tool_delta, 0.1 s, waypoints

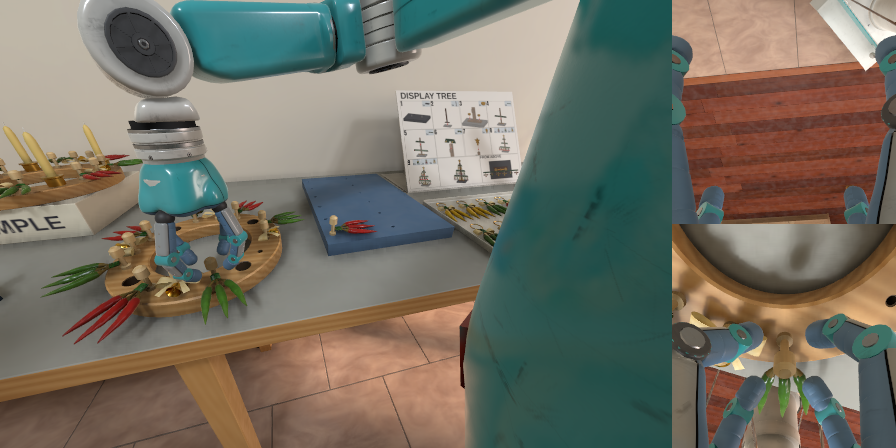R -163 177 231, 1 100 -3, 99 -2 -16, 40, tips 0 -26 123, 27 0 123, 0 27 123, -27 0 123. L -390 -103 -230, 0 100 0, 60 0 80, 126, tips 0 73 123, 73 0 123, 0 -73 123, -73 0 123. Base. Head -53 29. Camera 236, 0 48 88, 100 0 0

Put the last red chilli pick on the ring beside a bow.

R500500484t500500500i500500500m500500500r499500500 L500500500 B500500500 E502500
